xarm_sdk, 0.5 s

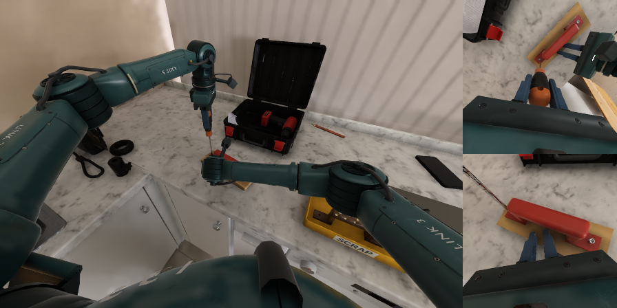R 530 136 34, 67 9 -74, 11 -99 -1, 14. L 592 198 197, 0 1 -100, -100 -8 0, 32. Base. Head 11 43. Camera 110 16 515, 72 15 -68, 20 -98 0
right.set_servo_cartesian([530.0, 136.2, 33.5, -178.9, -42.4, 5.8])
right.set_gripper_position(112)
left.set_servo_cartesian([592.4, 198.2, 196.8, 179.8, 0.6, -85.7])
left.set_gripper_position(250)
base.move(0.0, 0.0, 0.0)
head.move(11.4, 42.9)

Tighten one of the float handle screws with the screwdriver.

right.set_servo_cartesian([529.1, 136.4, 27.7, -178.6, -41.7, 5.7])
right.set_gripper_position(111)
left.set_servo_cartesian([591.9, 196.0, 196.5, 179.6, 0.8, -17.1])
left.set_gripper_position(0)
base.move(0.1, 0.0, 0.0)
